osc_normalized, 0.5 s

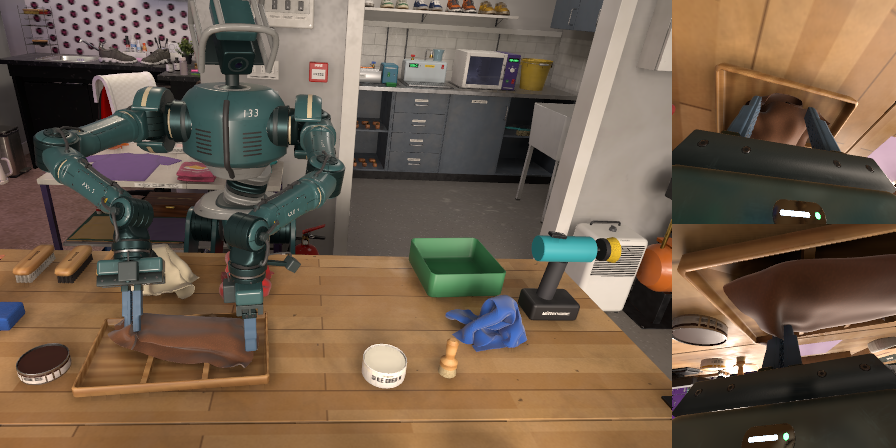R 658 -88 58, 58 11 -81, -20 98 -1, 3. L 640 121 32, 8 2 -100, 98 17 8, 62. Base. Camera 1351 229 604, -90 5 -43, 3 100 6

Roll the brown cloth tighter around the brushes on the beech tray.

[0.000, 0.000, 0.000, 0.000, 0.000, 0.000, 1.00, 0.005, -0.004, -0.060, 0.000, 0.000, 0.000, -0.12, 0.000, 0.000, 0.000]
